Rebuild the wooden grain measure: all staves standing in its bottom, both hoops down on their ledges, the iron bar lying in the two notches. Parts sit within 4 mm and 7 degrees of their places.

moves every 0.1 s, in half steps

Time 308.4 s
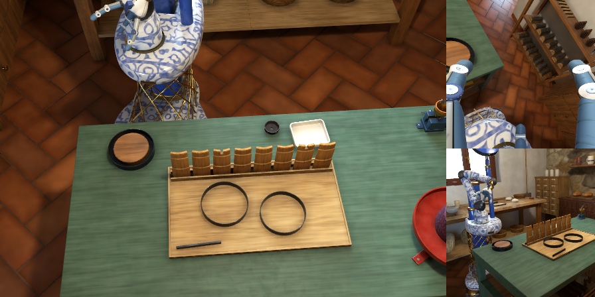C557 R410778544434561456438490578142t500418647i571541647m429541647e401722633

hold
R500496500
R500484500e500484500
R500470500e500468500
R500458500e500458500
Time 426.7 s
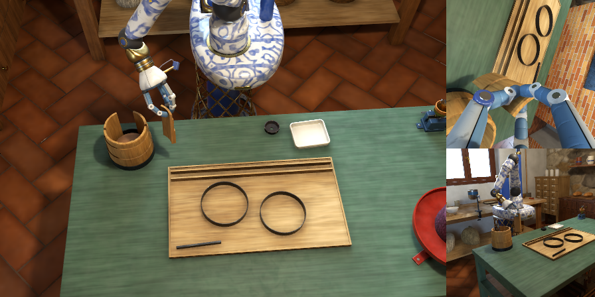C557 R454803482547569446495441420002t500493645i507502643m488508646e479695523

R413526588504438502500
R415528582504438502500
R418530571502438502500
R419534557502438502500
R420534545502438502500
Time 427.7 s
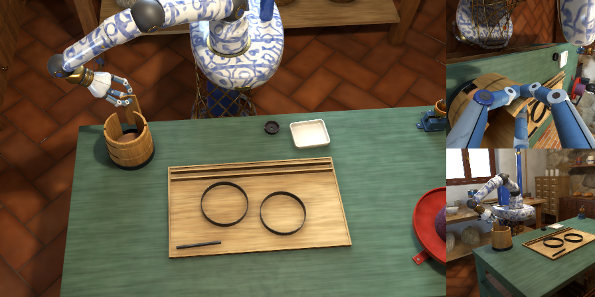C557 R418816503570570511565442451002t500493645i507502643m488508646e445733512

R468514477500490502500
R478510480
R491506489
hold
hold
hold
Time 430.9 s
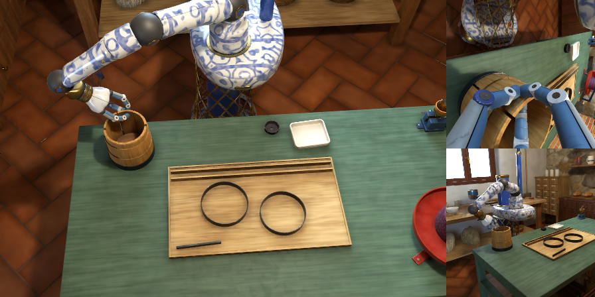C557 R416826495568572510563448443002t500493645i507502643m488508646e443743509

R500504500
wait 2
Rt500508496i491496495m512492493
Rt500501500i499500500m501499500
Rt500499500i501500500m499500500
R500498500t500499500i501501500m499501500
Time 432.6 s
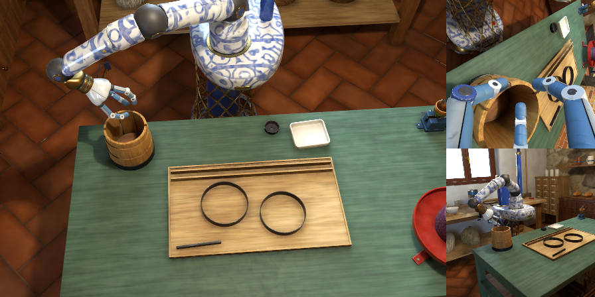C557 R421814492571570499539459418046t500468646i526515647m473515646e448734508

R543474468526550494500t500482500i517510500m484510500
R549476462527550492500t500482500i517510500m483510500
R551480459527552490500t500482500i517509500m483510500
R552484457527552488500t500482500i517509500m483509500
R552488457527552488500t500482500i516509500m484509500
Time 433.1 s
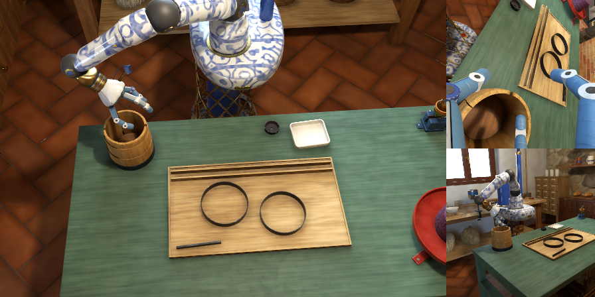C557 R434808481572567482493481402103t500440647i551529647m448530647e458725504

R554492453527552486500t500485500i516509499m484509499
R556498451527552484500t500486500i515509499m486508499
R556504453525550484500
R558506451525550482500t500493500i505503500m495503500
R560512451524552480500m493501499
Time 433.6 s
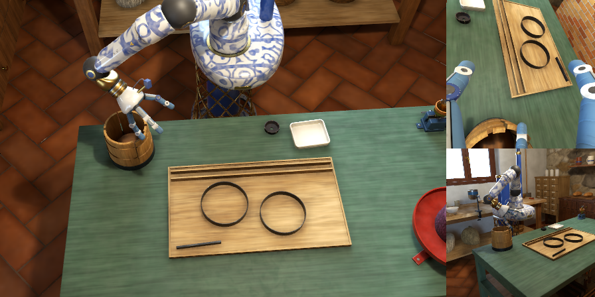C557 R449807468568563464447509416142t500420647i571541646m431541647e470719501

R558516449524552478500m497500500
R558516451522550476500
R558520451522550476500
R556522451522550476500m501500500
R556524451520550474500
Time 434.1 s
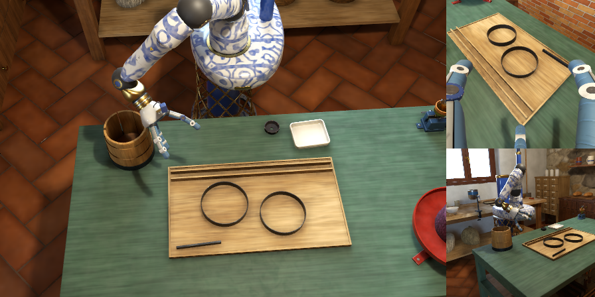C557 R465812453560559446421539454142t500418647i571541647m429541647e481716498

R558528451518550472500
R558530451518548472500
R556530451518548472500
R554532451515550471500
R554534453513550469500
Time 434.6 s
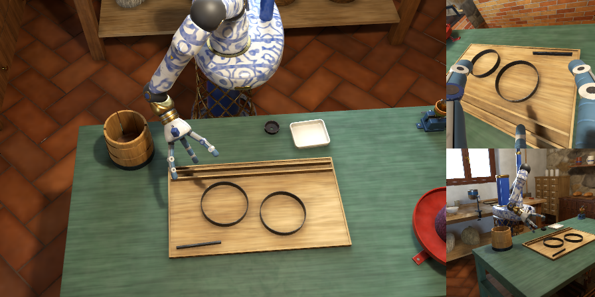C557 R479820439547555431424565500142t500418647i571541647m429541647e490717495

R554534455511550469500e513506493
R554536455511550467500e482502502
R552534457509548467500e466508503
R549532460507546467500e472516496
R545528464505544469500e483524489
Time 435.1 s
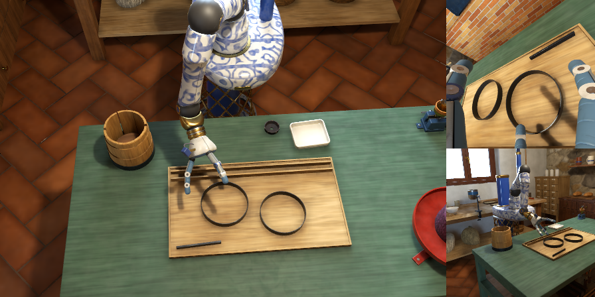C557 R493830427530550419456583535142t500418647i571541647m429541647e487719494

R537524469503540470500e489526485
R532520475502534474500e493526485
R524516480502530478500e495522488
R519512486501522484500e493516493
R511506493499514488500
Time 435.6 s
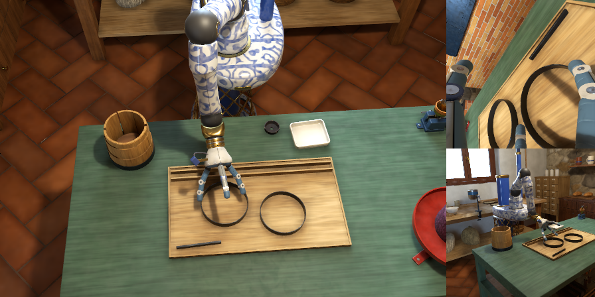C557 R501835421515548413489588546142t500418647i571541647m429541647e485725491

R504502496499508494500
hold
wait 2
Rt500498499i501501499m498501499
Rt500491495i508505496m492504496
Rt500482488i517510489m483509489
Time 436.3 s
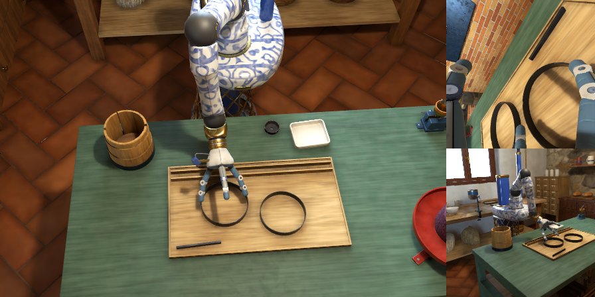C557 R501835421513547413493588547142t500415645i573542646m427542646e485726491

Rt500478483i521512484m479512484
Rt500482485i517510486m482510486
hold
Ri505503495
Ri502501498m499501498
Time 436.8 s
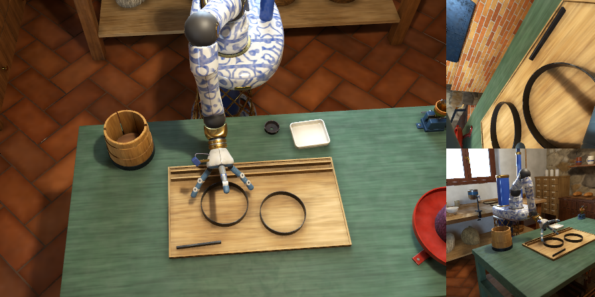C557 R501835420513547413493588546142t500391627i595555629m405555629e485726491

hold
R502504500t500504504i496497503m505498503
R502510500t500507505i492495507m507496506e490512497
R504518500t500502502i499499501m502499501e479524494
R504528500t500504502i494497504m506496504e469534493
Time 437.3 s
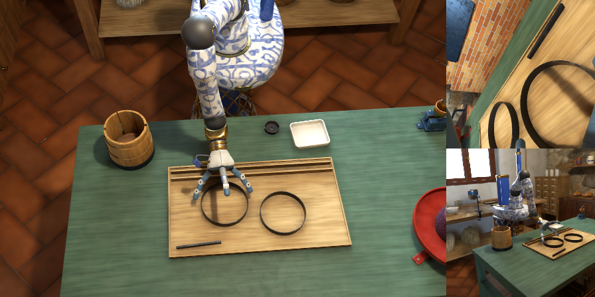C557 R502838420513547413493588546142t500396631i591552633m410552633e483729490

R504534500t500499500i500500499m499501499e463540493
R502534500e461542495
R502528500t500504504i498499501m503498503e470536497
R502518500i495497503m504498502e478526498
R500510500t500506505i495497504m508495506e486518499
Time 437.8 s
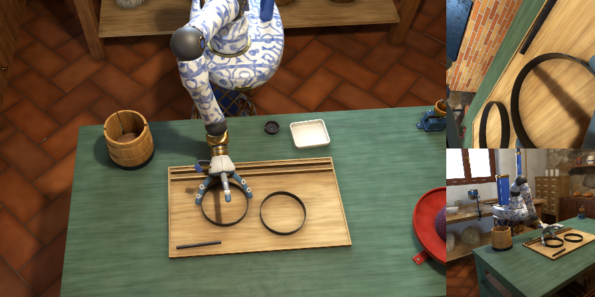C557 R503845420513547413493588546142t500400635i587550635m413550635e475738489

Rt500506504i499499501m502499501
Rt500505504i501501499m505498503
Rt500506503i491495505m510496506
Rt500512505i480489510m521489510
Rt500523508i465480514m536481512
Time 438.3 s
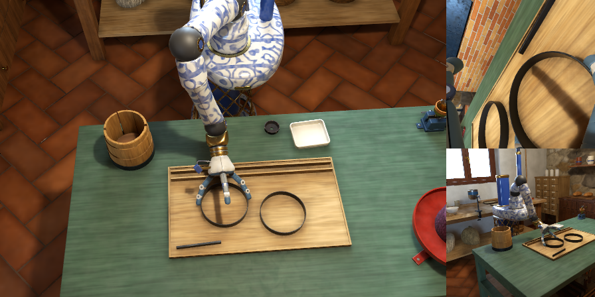C557 R502846420513547413493588547142t500412641i584545637m419544639e474738489

Rt500529508i455476512m546475510
Rt500523505i454478510m546478508
Rt500514502i454482509m547483508
Rt500506501i454485508m547487507
Rm547488507
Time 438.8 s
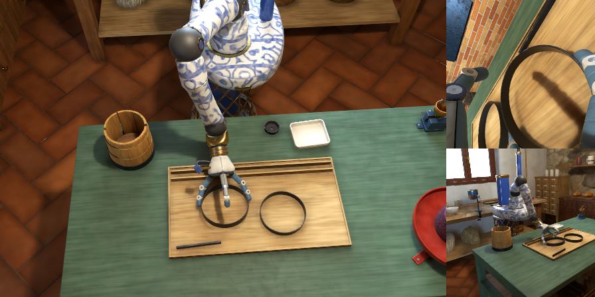C557 R502846420513547413493588546140t500440648i583533640m420531642e474739489

hold
Rt500501500
hold
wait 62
R500484500e487494509
R498470502e472482521
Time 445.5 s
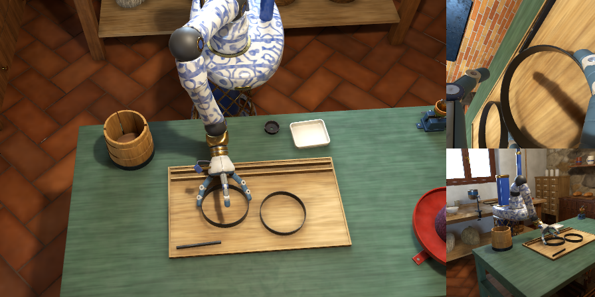C557 R503845420513547413493588547139t500442649i583533640m420530642e473738489

R487462511500502500500e458476530
R472462523e451474536
R449456537502506500500e433466556
R430446550504510500500e420458577
R419438559504510500500e437442586
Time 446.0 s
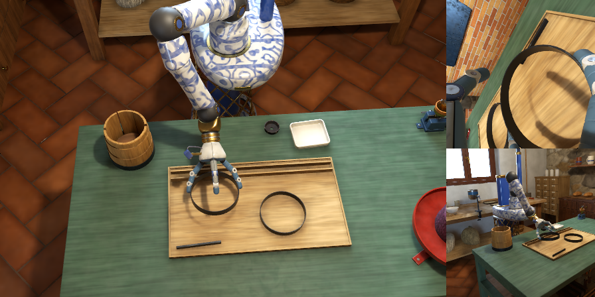C557 R492833428509549413495587549139t500442649i583533640m420530642e458729502

R417436559504510500500
R417436559504512500500e468430595
R415434560504512502500e469436607
R411436562504512502500e472442617
R411442562504512500500e478450620
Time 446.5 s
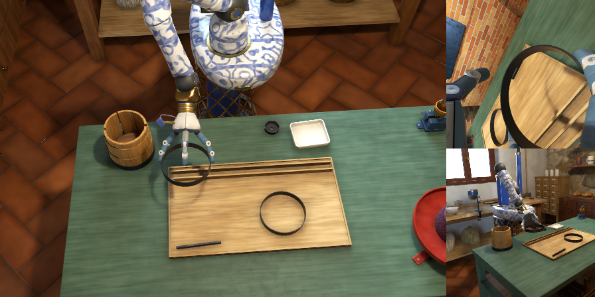C557 R469816444499552415500585552139t500442649i583533640m420530642e449711529

R407450562504512500500e481464622
R405458565504512500500e481478624
R401470567504512500500e477496626
R401482567504512500500e482506614
R399496567504510500500e481520606
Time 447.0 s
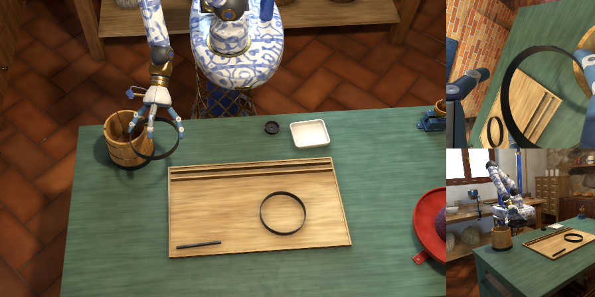C557 R443807462490556418506583556139t500442649i583533640m420530642e444706562

R403508567504510500500e475536603
R413516560502508500500e476544590
R428520550500506500500
R449518535
R468512523
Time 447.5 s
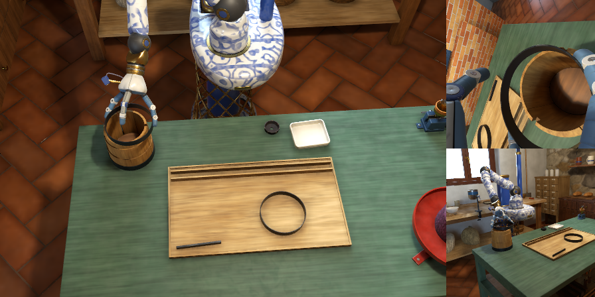C557 R422811476485557419509582557139t500442649i583533640m420530642e439717584

R485506511
hold
hold
hold
hold
hold
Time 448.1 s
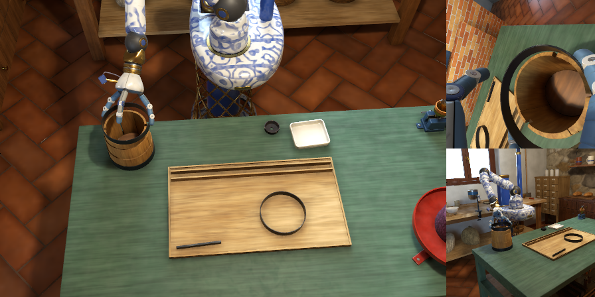C557 R420812477485557419509582557139t500442649i583533640m420530642e438719586

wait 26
R498500500
R496500500500500502500
R494504501498500502500
R494506501
R496508500498500500500
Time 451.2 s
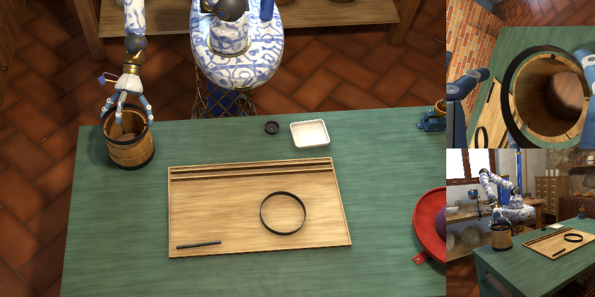C557 R419812477485556419509583556139t500442649i583533640m420530642e437720586

R500508500
R502510500
R500510502
R500510502498500500500
R500510502
